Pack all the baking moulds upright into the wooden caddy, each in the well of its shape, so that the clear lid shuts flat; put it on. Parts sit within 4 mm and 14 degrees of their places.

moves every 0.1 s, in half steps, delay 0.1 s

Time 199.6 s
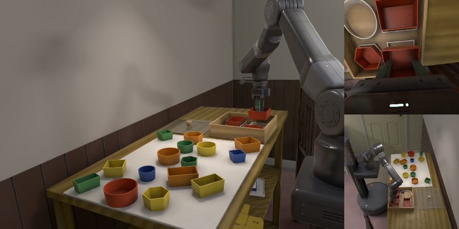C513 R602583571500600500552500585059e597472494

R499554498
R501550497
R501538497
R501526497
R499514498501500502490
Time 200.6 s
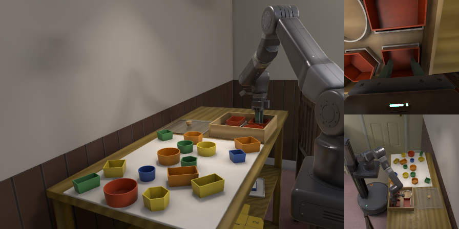C513 R602596571500600500552500585049e596479500

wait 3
R499486498
R499470498
R494454492
R484446481
R460450457
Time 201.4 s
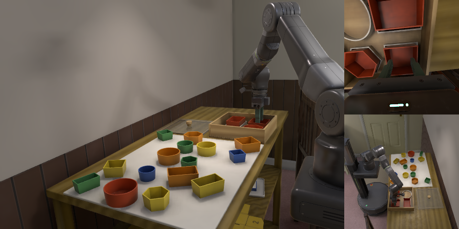C513 R602591571500600500552500585049e596476497

R439464437500500500508
R425480424
R422488418
R420494418
R420498418
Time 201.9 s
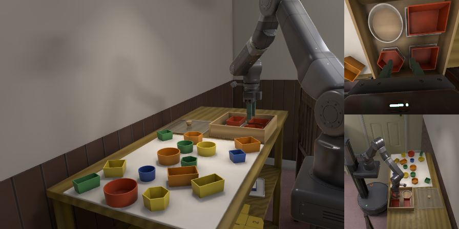C513 R586582555500600500552500585049e589463484

R420500418
R420500418
R420502418
R420502418
R420500418
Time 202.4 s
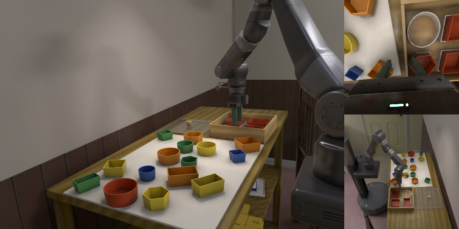C513 R564581533500600501552499585057e579456470

R420500418
R420500418
R421502419
R421502419
R421502419
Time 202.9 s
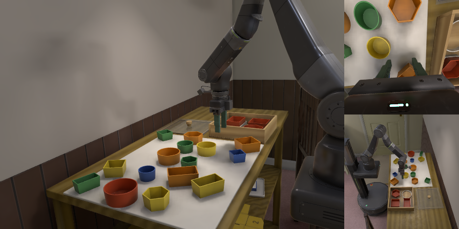C513 R543581511500600501552499585057e569452457

R420500418
R420500418
R420502418
R421502419
R421502419
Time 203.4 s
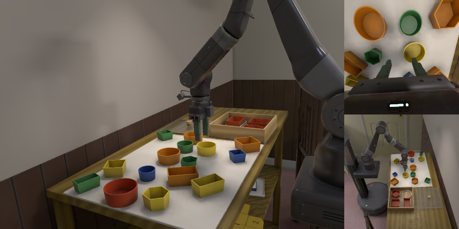C513 R521581489500600501552499585057e560452445

R421502419
R421502419
R419500420
R421502419
R421502419
